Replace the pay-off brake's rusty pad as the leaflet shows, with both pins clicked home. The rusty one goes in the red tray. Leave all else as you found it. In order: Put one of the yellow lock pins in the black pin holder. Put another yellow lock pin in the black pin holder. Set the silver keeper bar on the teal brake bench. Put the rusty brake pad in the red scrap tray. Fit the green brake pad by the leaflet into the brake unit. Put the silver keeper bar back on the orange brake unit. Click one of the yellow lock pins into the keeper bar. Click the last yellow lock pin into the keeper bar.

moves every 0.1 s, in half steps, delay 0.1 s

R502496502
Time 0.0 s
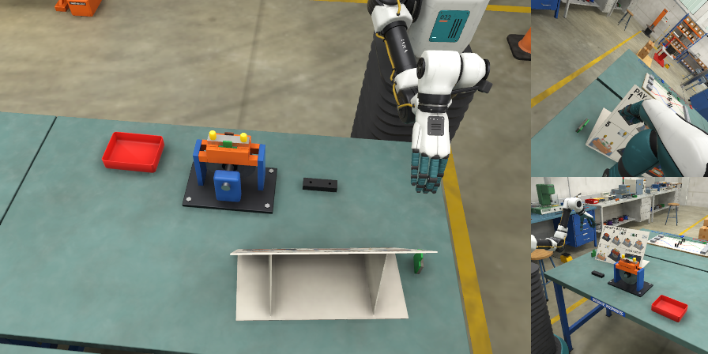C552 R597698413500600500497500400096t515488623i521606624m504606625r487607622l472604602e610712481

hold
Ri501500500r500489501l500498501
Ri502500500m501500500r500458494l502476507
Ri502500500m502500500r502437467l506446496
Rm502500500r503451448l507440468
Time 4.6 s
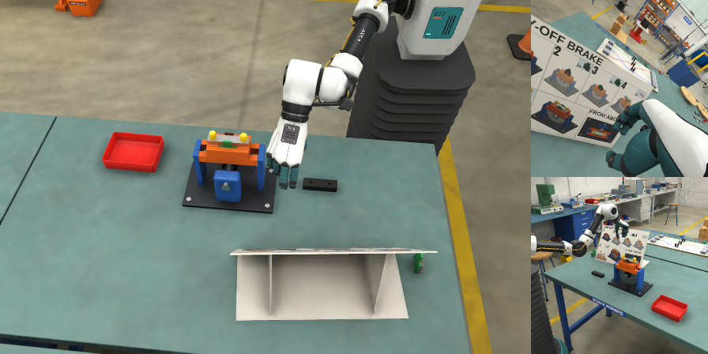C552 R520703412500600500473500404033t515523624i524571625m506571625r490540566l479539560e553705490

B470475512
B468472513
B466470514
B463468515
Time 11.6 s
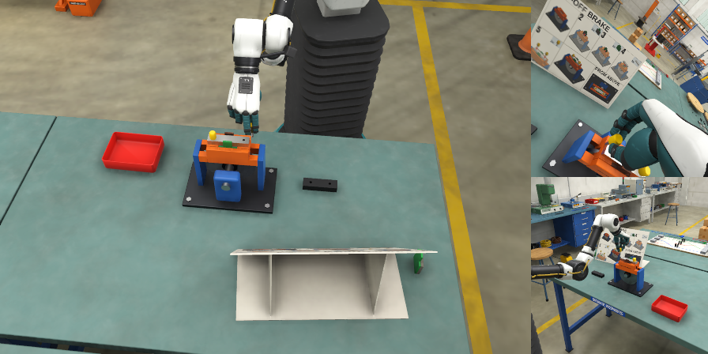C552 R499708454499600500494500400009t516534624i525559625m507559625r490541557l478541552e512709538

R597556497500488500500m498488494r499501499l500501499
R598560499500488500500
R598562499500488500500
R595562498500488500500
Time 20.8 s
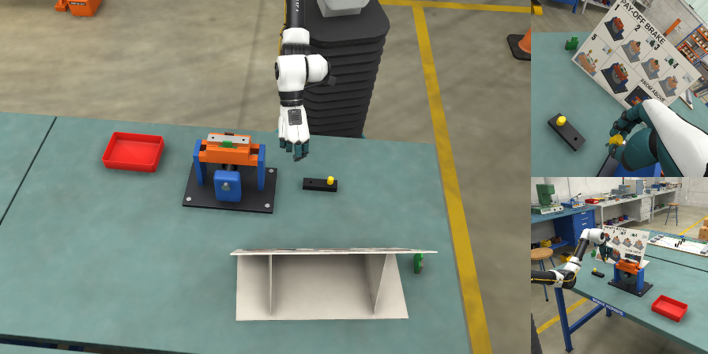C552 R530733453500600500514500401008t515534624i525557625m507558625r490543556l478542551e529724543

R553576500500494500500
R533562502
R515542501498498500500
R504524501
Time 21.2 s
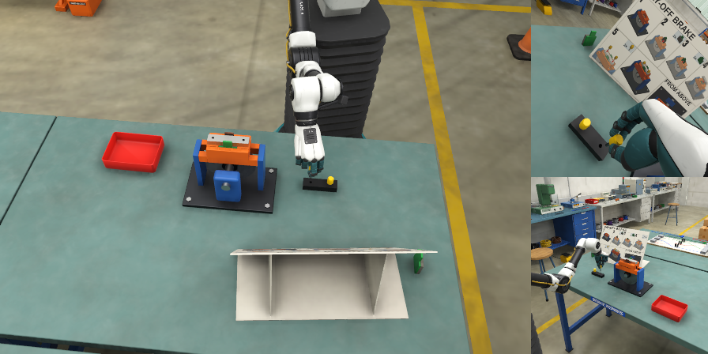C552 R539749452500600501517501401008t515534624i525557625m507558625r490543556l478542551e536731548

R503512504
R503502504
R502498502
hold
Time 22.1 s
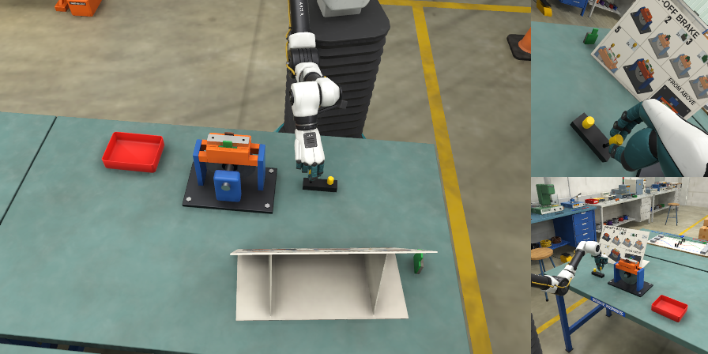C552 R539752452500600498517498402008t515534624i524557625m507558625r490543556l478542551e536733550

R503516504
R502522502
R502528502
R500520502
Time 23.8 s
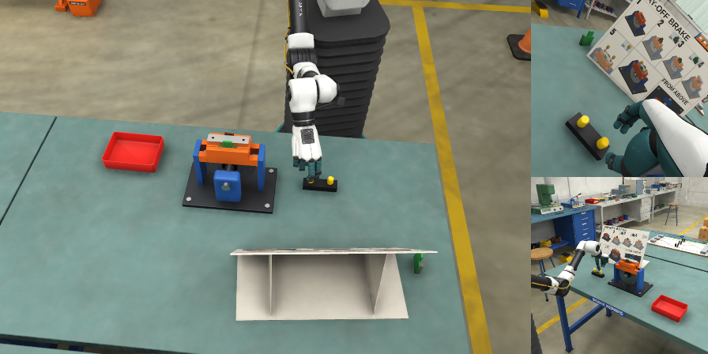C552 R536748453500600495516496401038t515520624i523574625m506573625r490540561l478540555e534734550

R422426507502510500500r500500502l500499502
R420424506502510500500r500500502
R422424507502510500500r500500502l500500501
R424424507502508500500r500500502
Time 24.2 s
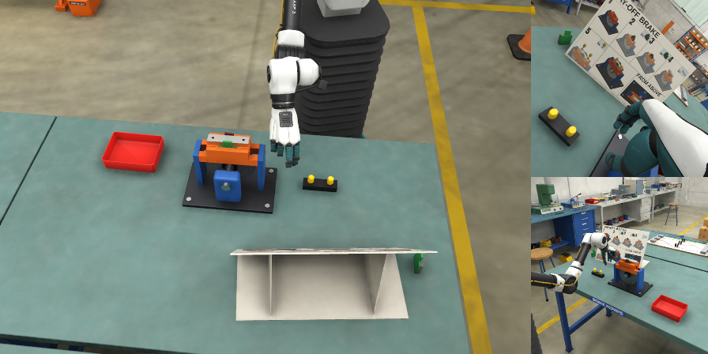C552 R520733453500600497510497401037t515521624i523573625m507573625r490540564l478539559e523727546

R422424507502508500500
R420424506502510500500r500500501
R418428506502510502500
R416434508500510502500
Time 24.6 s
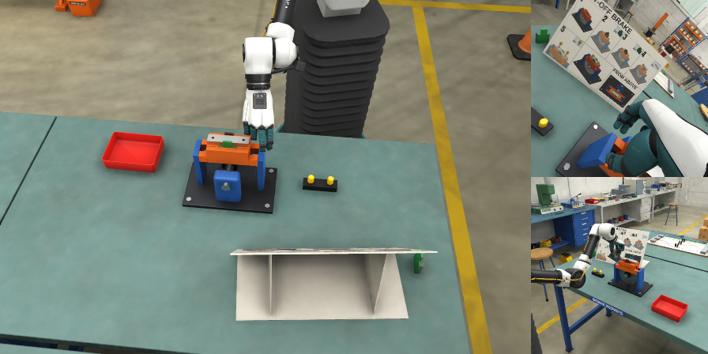C552 R503718454500600498503498400037t515521624i523573625m507573625r490540566l478539560e513717541

R410452508500510500500
R404474509502512500500
R408502508502512500500
R424524507500510500500
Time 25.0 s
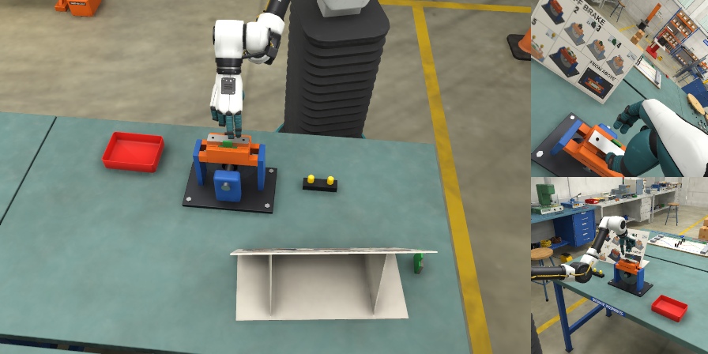C552 R484708455500600500495500400037t515521624i523573625m507573625r490540566l478539560e502708540

R454540505
R482544503500502502500
R501536504
R505522503
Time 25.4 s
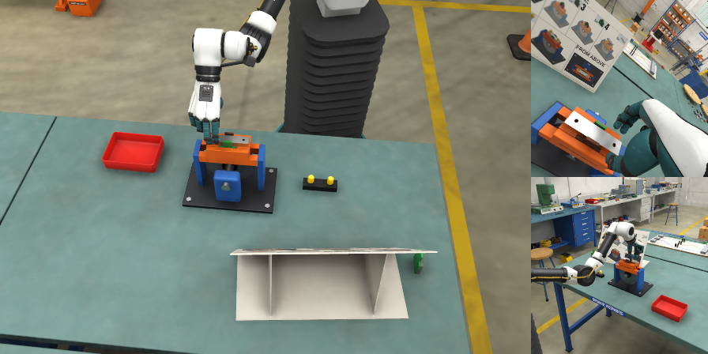C552 R472716456500600500491500400037t515521624i523573625m507573625r490540566l478539560e496709544

R503512504
R501506504
hold
hold
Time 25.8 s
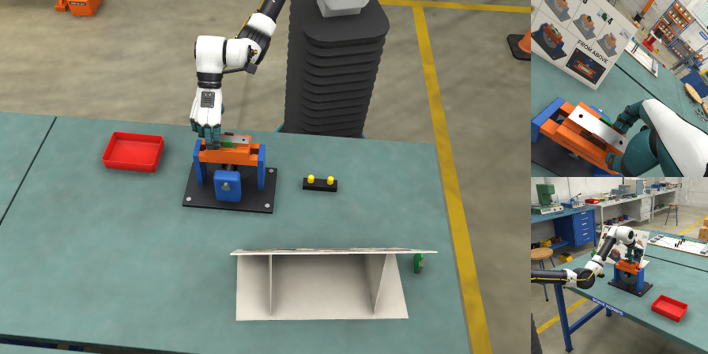C552 R473720456500600500491500400037t515521624i523573625m507573625r490540566l478539560e496712545

R502496502
hold
Rt500505500i500496500m500495500
R503496504
Rt500505500i500496500m500495500
Rt500504500i500496500m500495500
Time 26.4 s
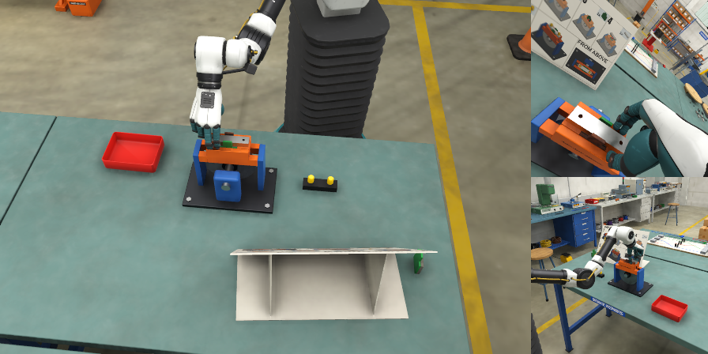C552 R473720456500600500491500400030t515524624i523570625m507569625r490540566l478539560e496712545

Rt500504500i500496500m500495500
Rt500504500i500496500m500495500
Rt500499500i500496500m500499500
Rt500499500i500496501
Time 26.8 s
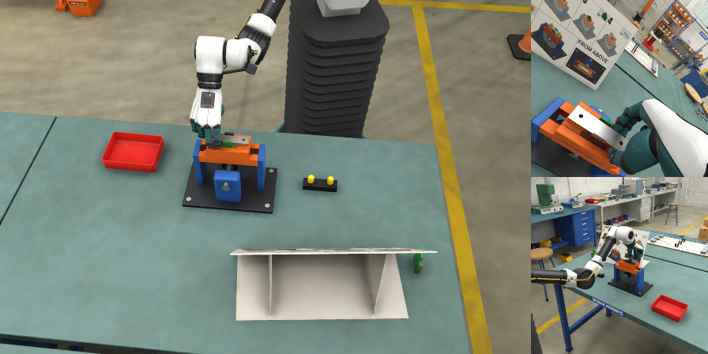C552 R473720456500600500491500400022t515528625i523566625m507565626r490540566l478539560e496712545

Rt501506499i500499500m500496499
Rt502518495i499495498m499491497r500501498l501500498
Rt503527491i499490496m499487495r500500497
Rt503529489i498488496m499486494r500500497l501500497
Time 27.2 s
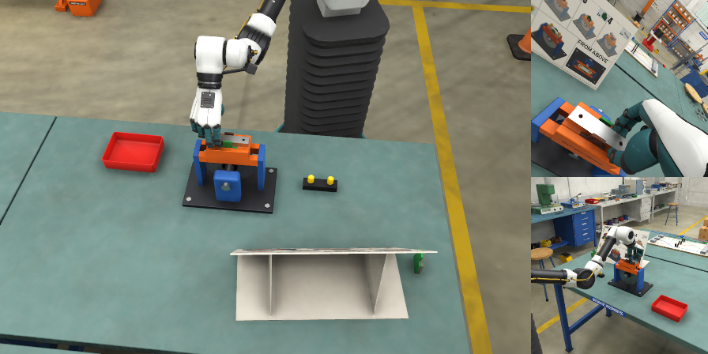C552 R473720456500600500491500400020t515528624i523564625m506563626r490540565l479539559e496712545

R500492502i498487495r500500497
R500476502m499485493r500500497l501500498
R503458504r500500497l500500498
R506444509i499487496r500500497l500500498
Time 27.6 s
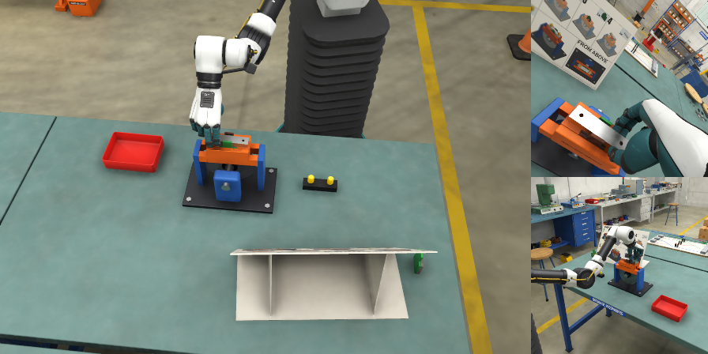C552 R472719456500600500491500400018t515530624i523564625m506563625r490540561l479539556e496711545

R508444521
R518468549t502528489m500486494r500501497l500501498
R525498577
R529536586
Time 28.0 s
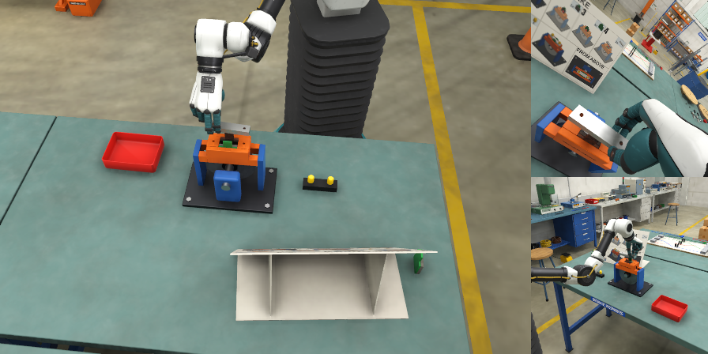C552 R474710460499600500491500400018t515530624i523564625m506563625r490540558l479540553e494710545

R528564578r499501499l500501498
R525590564
R520602549
R518606541r500502499l500501500
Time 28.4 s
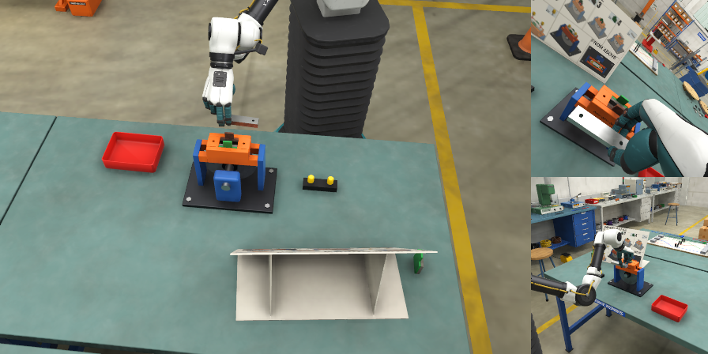C552 R479722476499600500491499400018t515530624i524564625m506563625r490541557l478541551e481724563

R518606539
R516606540
R513602536
R509590527
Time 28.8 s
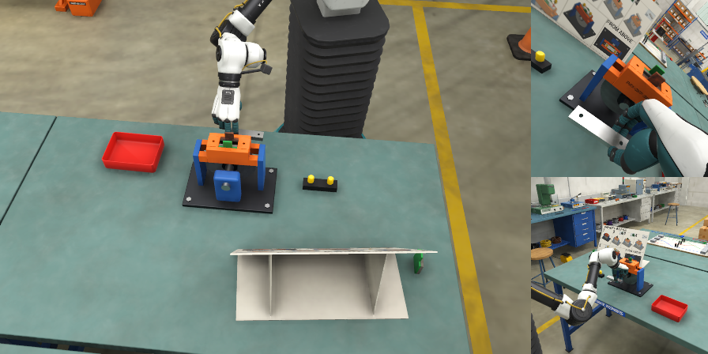C552 R482746484499600500491500400018t515530624i524564625m506563625r490543556l478542551e474731580

R507576515500500498500
R503554506
R502534502
R502516500
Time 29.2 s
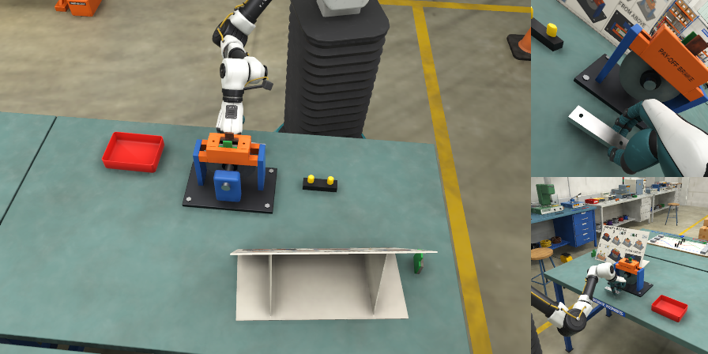C552 R484762487500600500491500400018t515530624i524564625m506563625r490543556l478542551e475737588

R502508502
hold
hold
hold
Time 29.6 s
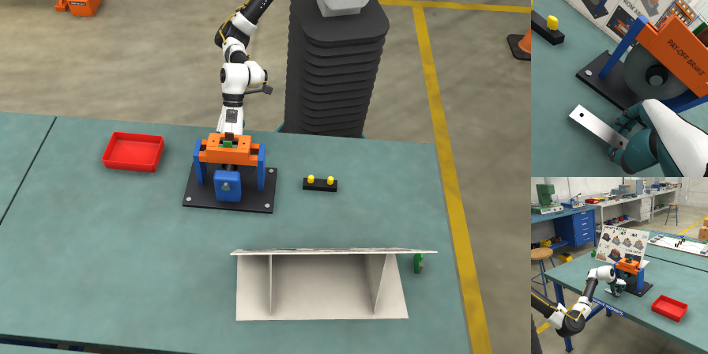C552 R484765487500600500491500400018t515530624i524564625m506563625r490543556l478542551e477738589

Rt501527490
hold
R502496500
hold
hold
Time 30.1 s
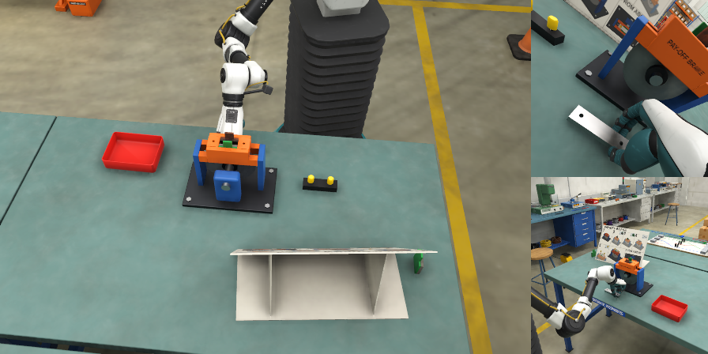C552 R484765487500600500491500400018t515530624i524564625m506563625r490543556l478542551e477738589

hold
Rt501517495i499492498m500491497
Rt500503500i500499500m500498500
R502494502t500498500i500502500m500502500
R502492502t500497500i500504500m500504500
R502482502t500494499i500507499m500507499r500499501l500499501
R502472500i500505500r500499502l500500503
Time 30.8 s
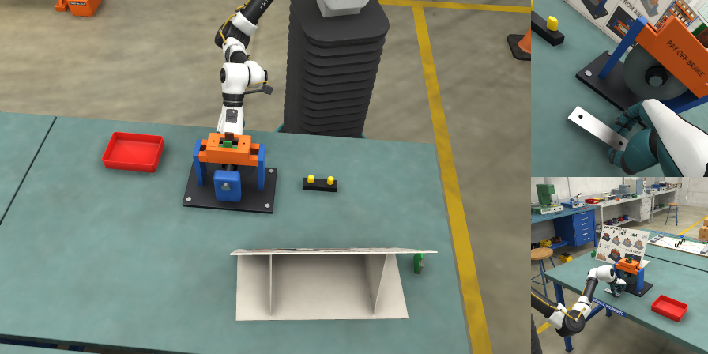C552 R484765487500600500491500400024t514527625i524566625m506566626r490543556l478542551e477738588

R502474500r500498506l500499504
R500482502t500499500m500501500r500499504l501498506
R500488502r500497504
R502490502r500498503l500500502
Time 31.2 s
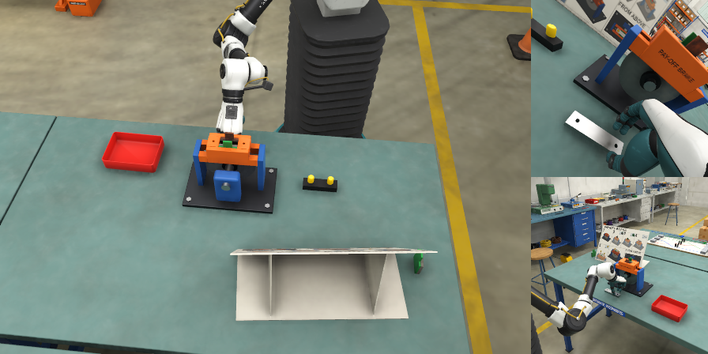C552 R484761487500600500491500400034t514522624i524571625m506571625r490541561l478540556e475736587

Rr500499503l500500502
hold
Rt501501500r500501502
Rl501499501
R502492502t500505500i500494500m500494500
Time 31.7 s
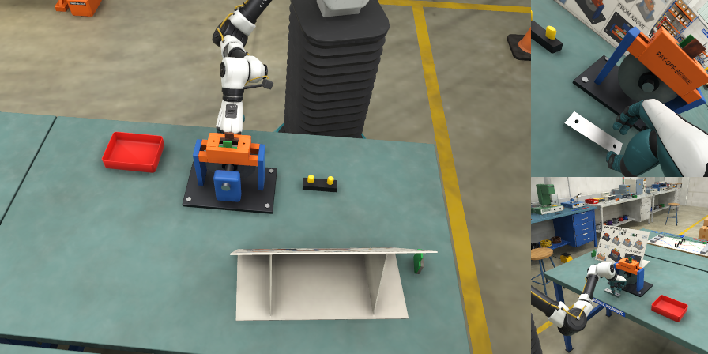C552 R484760487500600500491500400033t515522624i524571625m506571625r490540565l478540559e475736587

R501474496t500502500i500498500m500499500
R500448488498500500500t501510498i499495499m500495499r500500499l500500498
R500418478t500503500i500495500m500495500r500500501l500500499
R501400473496500501500i500496500m500496500r500500501
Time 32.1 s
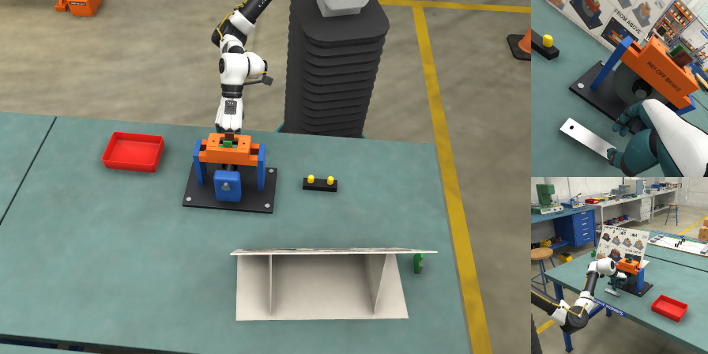C552 R483753485500600499491499400022t516529623i523566625m506567625r490540565l479539559e475735585

R500388471t499500501i500496500m500496500l500500501
R500388471496500501500t500502501i500497500m500496500
R498388470t500503500
R497388466496500501500t500501500i500499500m500499500
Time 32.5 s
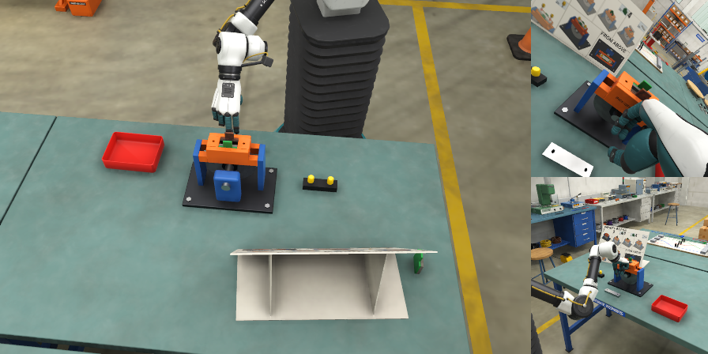C552 R483731478500600497491497400016t515530624i523561625m506561625r490540566l478539560e477729573

R499396455494500501500t501512496i499494498m500495498r500500498l501500498
R497410442492500502500t500502500i500499500m500500501r500500499l501500500
R497450431492500502500t500506498i500497499m500497499l500500499
R495486432492500502500t501512496i499494498m499494497r500500497l500501498
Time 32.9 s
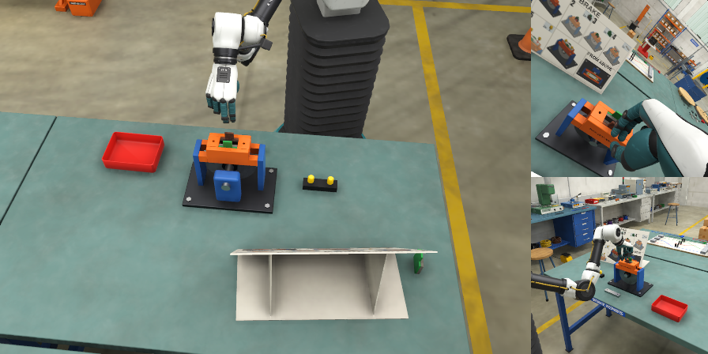C552 R482712467500600493491493401007t515536623i523558625m506559625r490540565l479539559e488721555

R497516456494500503500t500497502i500502501m500502501r500500501l500500501
R499528484t499493503i501505502m500504502
R500530500t499491503r500500502
R501522504
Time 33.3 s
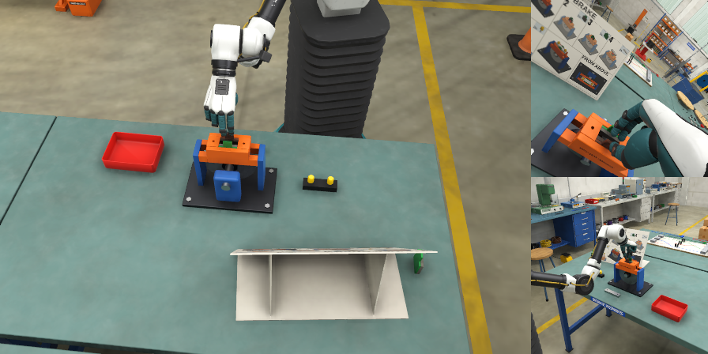C552 R481715459499600490491490401009t515535624i523559625m506559625r490540566l479539559e495718549

R503514504
R503508504
hold
hold
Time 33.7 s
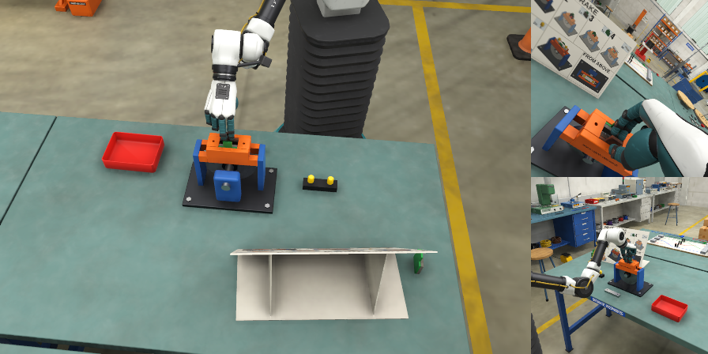C552 R481719459499599490491490401011t515534624i524560626m506560625r490540566l479539560e494721551

R502498502m500501500
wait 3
Rt500505500i500494500m500496500
hold
Rt500505500i500493499m500496500
Rt500505500i500494499m500496500
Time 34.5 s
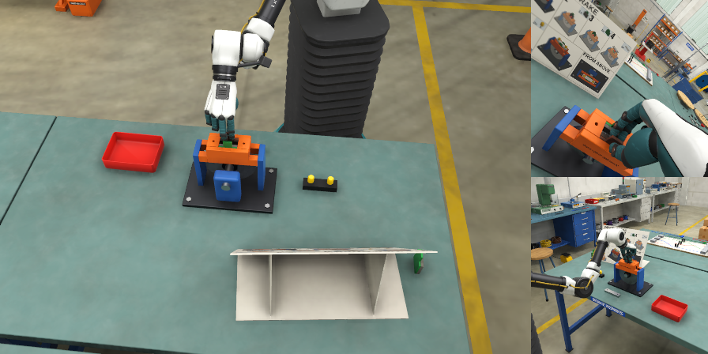C552 R481719459499599490491490401004t515537625i524556626m506557625r490540566l479539560e494721551

Rt500500499i500499500m500496501
Rt500504498i499498499m500499499
Rt501512496i498494498m500496497r500501498l500500498
Rt502519493i497490496m499493495r500500497l501500497
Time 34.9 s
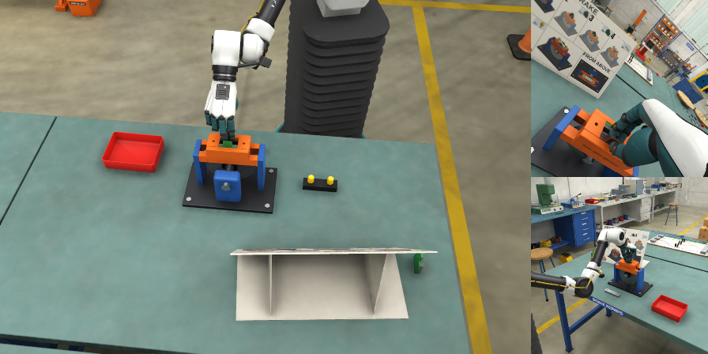C552 R481719459499599490491490401002t515538624i524554626m506555626r490540566l479539560e494721551

Rt503521492i497489495m499491495r500500497
Rt502519492r500500497l501501497
Rr500500497
R501492504t503519493r500500497l500500498
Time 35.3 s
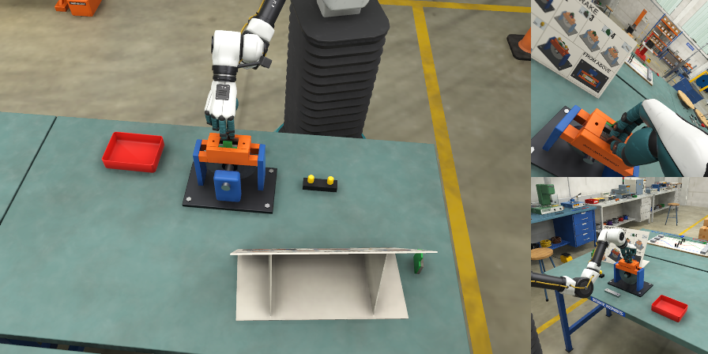C552 R481719459499600490491490401000t514540624i523554625m506555625r490540562l479540556e494721551

R501482504r500500497l500500498
R502464502
R502450502i498489496r500501497l500501498
R502442502
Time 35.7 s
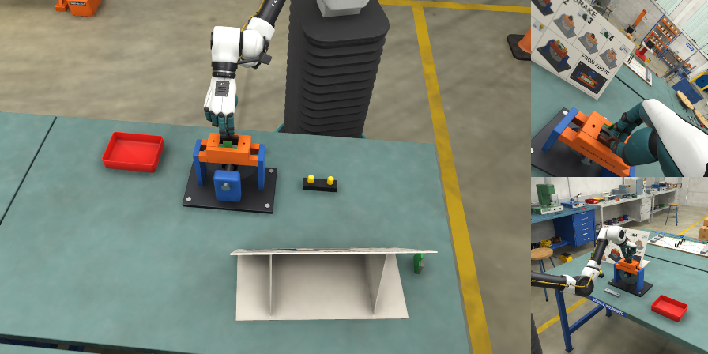C552 R481715459499599490491490401000t515540624i524554625m506555625r490540559l479540553e495720550

R495442505
R485444509r499501499l500501499
R461456518
R428474528502500500500
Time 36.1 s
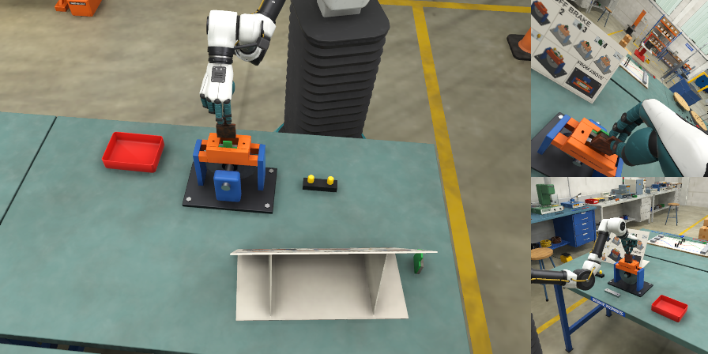C552 R479704460499599490491490401000t515539624i524554626m506555625r490541557l478541552e495713546

R403492537504500499500r500501499
R392498542506500499500
R396504539
R399514538504500499500
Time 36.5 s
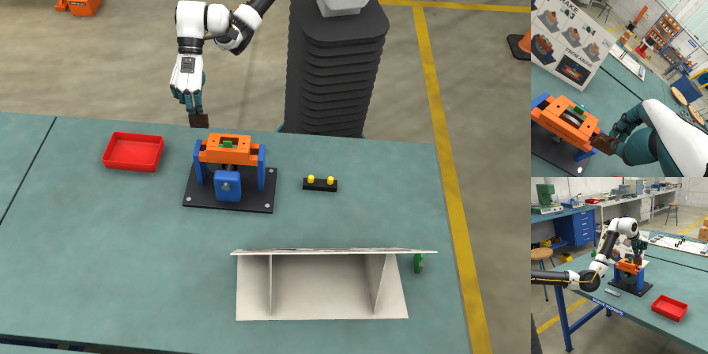C552 R458703467499600493491493401000t515539624i524554626m506555625r490542556l478541551e482708552

R403532537
R407546537504500501500
R413558533504500501500
R419564532
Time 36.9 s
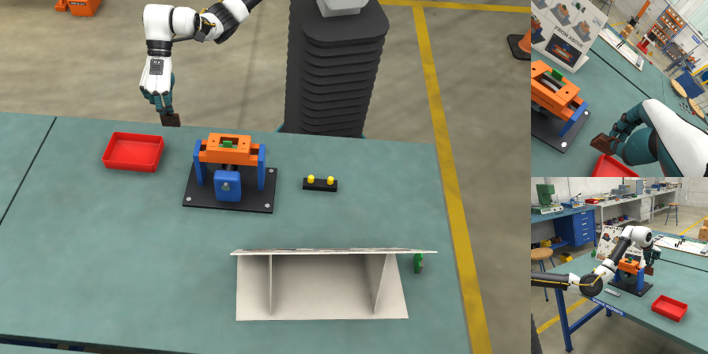C552 R438712474499600497491497400000t515539624i524554626m506555625r490542556l478541551e470704561

R421568532502500500500
R421570532504500499500
R429568530
R442562526502500502500
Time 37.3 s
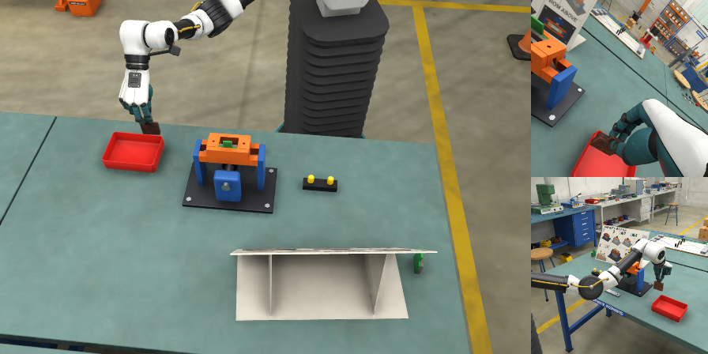C552 R421727480501600499491499400000t515539624i524554626m506555625r490542556l478541551e465703567

R461552518
R483538509
R499522506
R505510505
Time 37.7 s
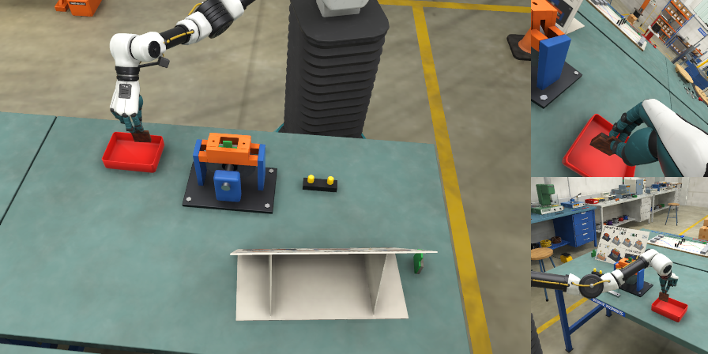C552 R413738482500600500492500400000t515539624i524554626m506555625r490542556l478541551e466702565

hold
R505496505
hold
hold
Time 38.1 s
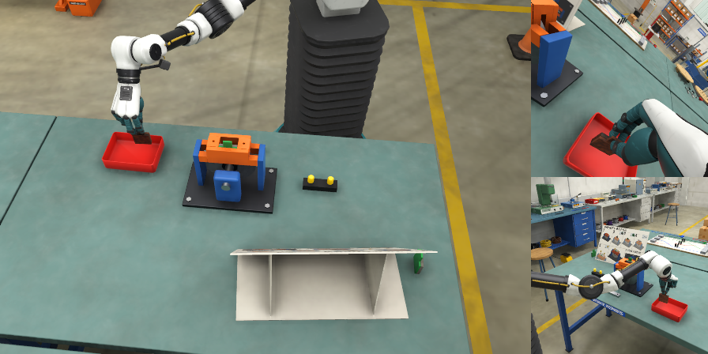C552 R413739482500600500491500400000t515539624i524554626m506555625r490542556l478541551e466703566

hold
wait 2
R506494509
hold
R505494507
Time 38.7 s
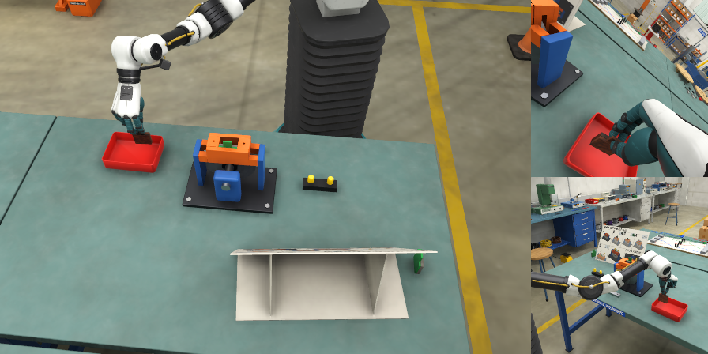C552 R413739482500600500492500400000t515539624i524554626m506555625r490542556l478541551e466703567

hold
R505494505
hold
R503510506
